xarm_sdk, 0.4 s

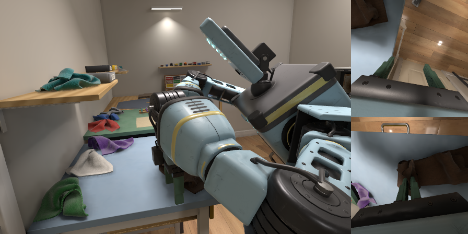R 478 36 813, 22 -31 -92, -53 76 -38, 8. L 457 291 863, 0 0 -100, -38 93 0, 77. Base. Camera 394 734 1162, 11 -96 -25, -99 -10 -5
right.set_servo_cartesian([477.8, 36.5, 813.4, -157.4, 0.1, -145.0])
right.set_gripper_position(58)
left.set_servo_cartesian([456.8, 290.6, 863.0, -179.9, -0.2, -157.9])
left.set_gripper_position(599)
base.move(0.0, 0.0, 0.0)

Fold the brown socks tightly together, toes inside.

right.set_servo_cartesian([474.1, 47.6, 797.5, -153.9, -0.1, -139.9])
right.set_gripper_position(42)
